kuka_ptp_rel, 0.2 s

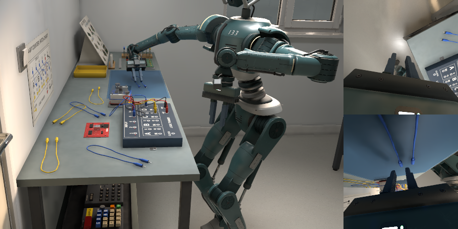R joints 68 74 -110 34 -24 96 -138, 334 -583 41, 7 71 -70, -100 10 -1, 26. L joints 125 86 -120 115 -94 90 -118, 385 434 185, 12 9 -99, 57 -82 -1, 26. Torso joints 384. Base. Camera 951 1383 628, -37 -86 -36, -92 38 4

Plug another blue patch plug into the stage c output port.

R: PTP_REL {A1 -0.05, A2 0.18, A3 0.01, A4 0.50, A5 0.00, A6 -0.34, A7 0.07}
